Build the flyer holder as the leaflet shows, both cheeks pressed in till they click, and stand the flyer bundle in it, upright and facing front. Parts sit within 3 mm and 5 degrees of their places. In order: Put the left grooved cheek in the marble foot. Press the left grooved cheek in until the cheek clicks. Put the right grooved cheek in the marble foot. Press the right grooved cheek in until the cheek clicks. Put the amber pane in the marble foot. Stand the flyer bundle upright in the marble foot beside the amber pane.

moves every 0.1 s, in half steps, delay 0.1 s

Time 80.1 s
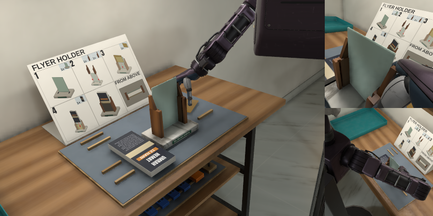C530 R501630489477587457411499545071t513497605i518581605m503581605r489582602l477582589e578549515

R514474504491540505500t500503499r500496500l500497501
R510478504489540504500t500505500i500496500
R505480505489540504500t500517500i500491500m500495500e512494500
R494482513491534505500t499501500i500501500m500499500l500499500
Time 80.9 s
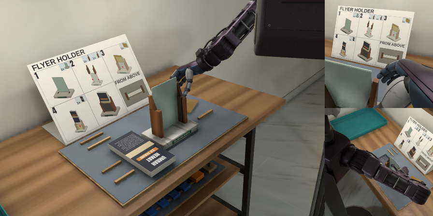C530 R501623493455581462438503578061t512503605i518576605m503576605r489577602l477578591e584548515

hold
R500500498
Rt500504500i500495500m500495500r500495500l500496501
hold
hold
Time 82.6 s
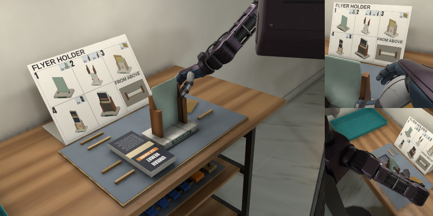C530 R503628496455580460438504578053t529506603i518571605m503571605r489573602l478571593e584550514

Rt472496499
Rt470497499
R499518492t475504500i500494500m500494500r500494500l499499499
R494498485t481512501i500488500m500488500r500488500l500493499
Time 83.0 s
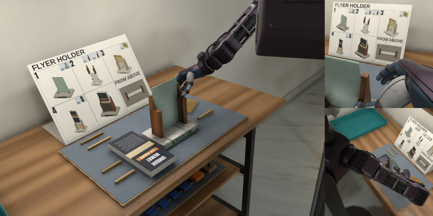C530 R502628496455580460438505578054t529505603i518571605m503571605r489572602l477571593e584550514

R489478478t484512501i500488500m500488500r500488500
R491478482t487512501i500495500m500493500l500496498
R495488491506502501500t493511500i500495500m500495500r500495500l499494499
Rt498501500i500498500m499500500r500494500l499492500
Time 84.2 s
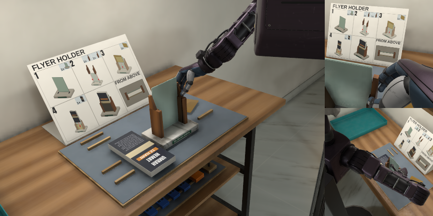C530 R503624492454581465444504583018t513523604i518554605m503553604r489550602l476552592e584550514

R501490496500502498500t500506499i499493499m500496500r500497500l500497500
R499484496t500502500i499494499m500497500
R499480496t500501500i500495498
R501486496t500499500m500499499
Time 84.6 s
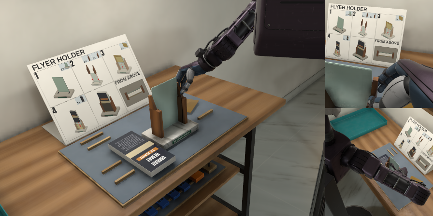C530 R503622492454582465445505584016t513524604i517554606m503552606r489547602l476549592e585549514

Rt500498500i500497499
Rt500498501i500503500m500504500r500509500l500508500
Ri500504500m500505500l500507500
R501498496r500508500l501507500
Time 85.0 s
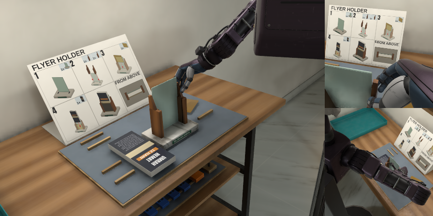C530 R503621492454582465445505583019t513523604i518555605m503554605r489551602l476553592e585548515

R511496510t500496500i500505500m500505500r500507500l501508500
R527494535500502498500i500503500l500506500
R528506567502510490500t500497500
R507524598501524478500
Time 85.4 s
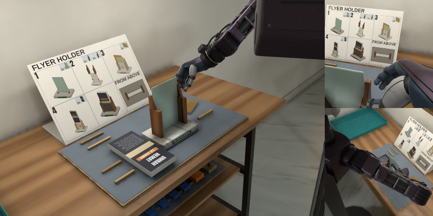C530 R506620496454582466446505584028t513519604i518560605m503560605r489560602l477561592e586545515

R487542617497536469500
R481552620490546464500e451520504
R484556613484550463500e441522503
R490552600475550464500
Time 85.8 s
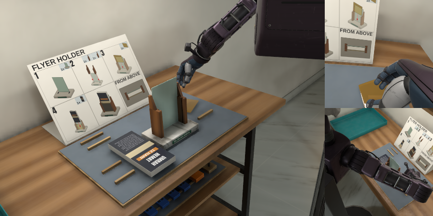C530 R505629519464589472471518594029t513519605i518560605m503560605r489560602l477562592e582545516

R499548585469550465500
R503540569467550464500
R505536556463550466500
R506530541461548467500
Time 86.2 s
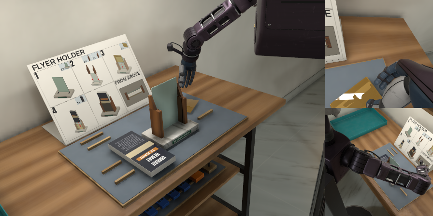C530 R505639535475590463510540591029t513519605i518560605m503560605r489560602l477562592e569550515

R506522525468538475500
R503510509482518487500
R502502500495506495500
hold
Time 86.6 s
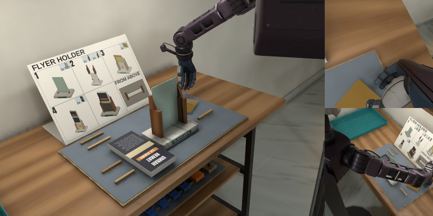C530 R506642540479584451534554577029t513519605i518560605m503560605r489560602l477562592e557556512

hold
hold
hold
R497524491
R496548487502500500500
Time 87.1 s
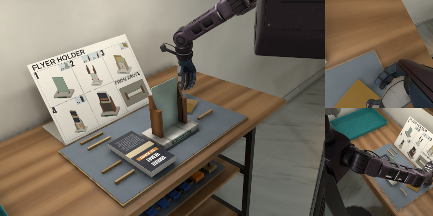C530 R506642540479585451534553577029t513519605i518560605m503560605r489560602l477562592e557556512

R494556487
R495542491
R497526491
R498512488
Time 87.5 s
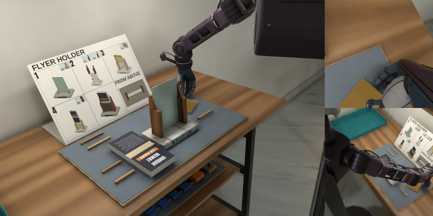C530 R505652538479585451534553578029t513519605i518560605m503560605r489560602l477562592e551562507

R496504485
R495502481
R493502481
R493500481
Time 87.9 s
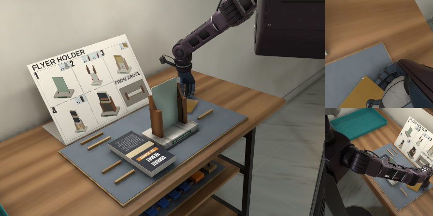C530 R504653536478585452534553578028t513519605i518559605m503560605r489560602l477562592e551563507

R491490480502500498500
R493476481504500499500
R493460481507500497500
R494448477507500497500
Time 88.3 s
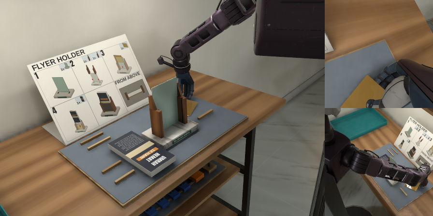C530 R503652533479586453535551579028t513519605i518560605m503560605r489561602l477562592e553561508

R489444468509500495500
R484446459511500496500
R478452450511500496500
R478460448509500495500e493482507
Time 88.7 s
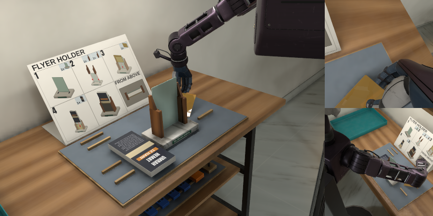C530 R501642528481589459536545582029t513519605i518560605m503560605r489561602l477562592e557556512

R484476463507500497500
hold
hold
hold
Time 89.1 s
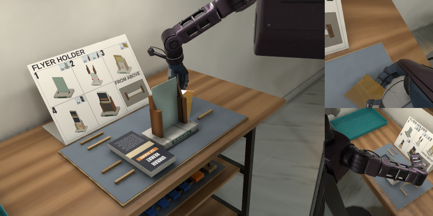C530 R497636521483592464537540584029t513519605i518560605m503560605r489561602l477562592e556553513

hold
R502500498497500504500t500506500i500495500m500495500r500495500l500495500
R504504501494502509500
R506506503492504513500t500506500i500495500m500495500r500495500l500495500
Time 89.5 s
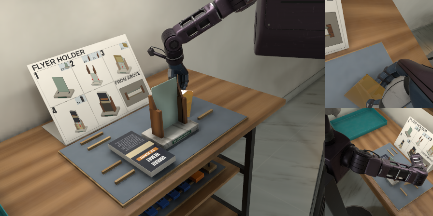C530 R497636521482591463537541584026t513520605i518559605m503559605r489559602l477560592e556553513

R505506505492504513500t500505500i500495500m500495500r500495500l500494500
R505506505492502513500t500504500i500495500m500495500r500495500l500494500
R506506503492502513500t500505500i500494500m500495500r500495500l500494500
R506506503492504513500t500505500i500494500m500495500r500494500l500494500
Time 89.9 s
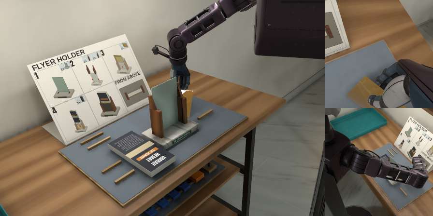C530 R498638522474587459535548580012t513527605i518552606m503552605r489552602l476553592e559553514

R506504503494504511500t500505500i500494500m500495500r500494500l500494500
R504502503497502508500t500505500i500494500m500495500r500494500l501495500
Rt500505500i500495500m500494500r500495500
Rt500504498i500497498m500499499r500494500l500496500
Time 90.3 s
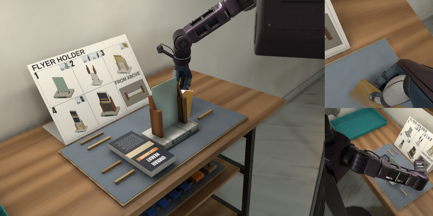C530 R499639523467583455532554577001t513532605i518546606m503546606r489546603l476545592e563553514

Rt501510495i499495497m501499498r500496500
Rt501516493i499492496m501499498r501497499
Rm500498499
hold
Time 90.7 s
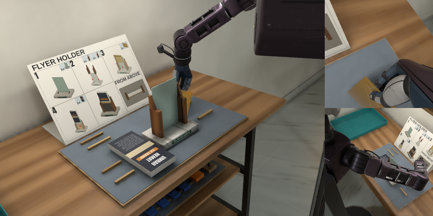C530 R499639523467583455532555577000t513534604i517545605m504545604r489542603l476542592e563553514

Rr500497499
Ri500490496
R500490498t501513495
R500476498
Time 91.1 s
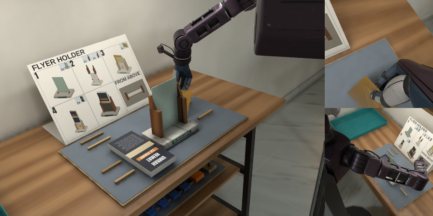C530 R499639523467583455532554577000t513534604i518545605m503544605r489542603l476541592e563553514

R500462498
R501458496
R500466498
R500480498
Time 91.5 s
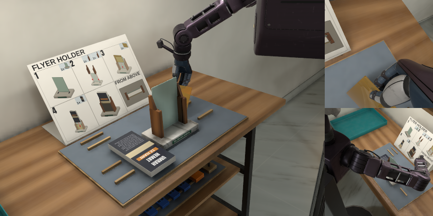C530 R499633523467583456532554577000t514534604i519545605m503544604r489542603l476541592e565550515

R500494498
hold
hold
R534486489509488497500
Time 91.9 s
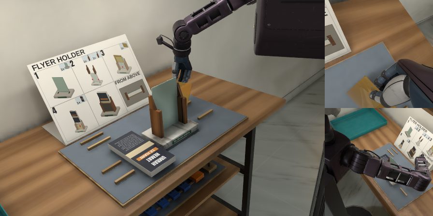C530 R499631523467583455532554577000t514534604i519545605m503544604r489541603l476541592e565549516

R568472480517476495500
R589464478522468491500
R589464478522466491500t499513495r501497498
R582468481522466491500
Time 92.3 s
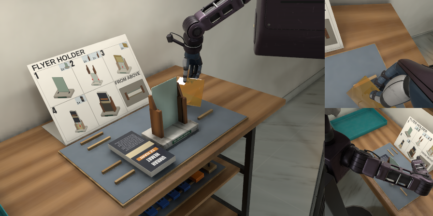C530 R512626520477589461521544587000t514534604i519545605m503544604r489541603l476541592e574543518

R578470482521468493500
R573474485521468493500r501496498
R569476489521468493500
R562480492521466495500
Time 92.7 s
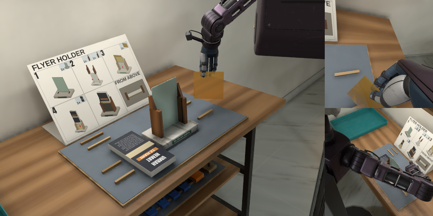C530 R527620518489595471502529596000t514534604i519545605m503544604r489541602l476541592e586534518

R556482495521466495500
R549484500521468497500
R540484504523468498500
R527486510522468500500
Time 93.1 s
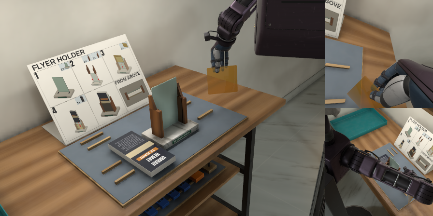C530 R539617518496599484481515597000t514533604i519545605m503544604r489541602l476541592e593526517

R516488515522470500500
R506494511514480500500
R501498504
hold
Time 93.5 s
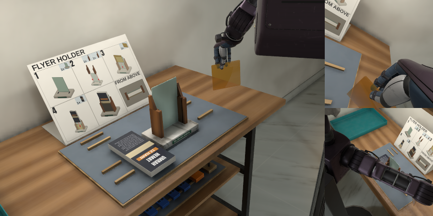C530 R542615521498600495464504593000t514533604i519545605m503544604r489541602l476541592e596523516

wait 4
R498498500
hold
hold
hold
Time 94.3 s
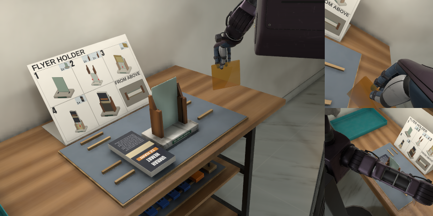C530 R542615521498600495465504593000t514533604i519545605m503544604r489541602l476541592e596522516

B498503504
B492512514
B484524529
B475535544
B468544556
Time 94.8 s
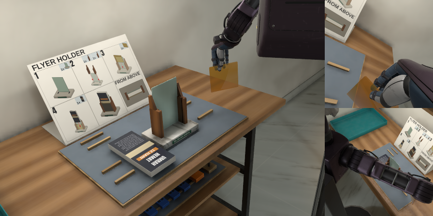C530 R538616516498600495461504592000t514533604i519545605m503544604r489541602l476541592e593522511

R502496490502500500500 B464550562
B464551564
B464550562
Rt499513495i498490496r501495498 B469543555
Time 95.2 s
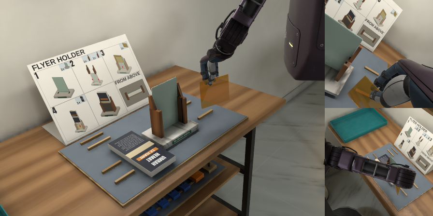C530 R525615485499600495446503584000t514533604i519545605m503544604r489541602l476541592e580523491

B475535545
B483524531
B492512514
Rt498513495r501498498
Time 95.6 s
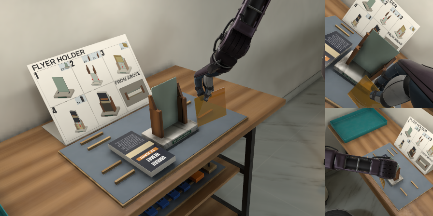C530 R520615460500600496436503577000t514533604i518545606m503544604r489539602l476541592e573522474

hold
hold
hold
hold
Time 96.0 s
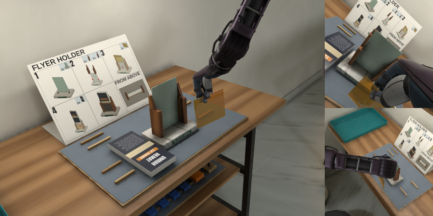C530 R519616461500600495435504576000t513533604i518545605m503544604r489540602l476541592e573522473

hold
hold
hold
R498496498
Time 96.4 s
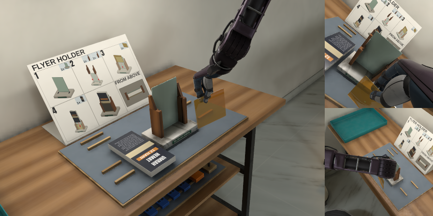C530 R520615460500600495435503576000t513533604i518545605m503544604r489540602l476541592e573523473

R500482498e500484500
R501464496e500466500
R500450498e502450500
R499446496e502448500
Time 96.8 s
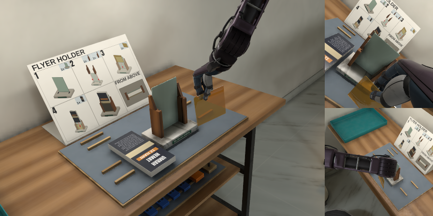C530 R520612460500600495435503576000t513533604i518545605m503544604r489540602l476541592e573519473

R498448498e502450500
R500456498e498456500
R500476498e496472499
hold
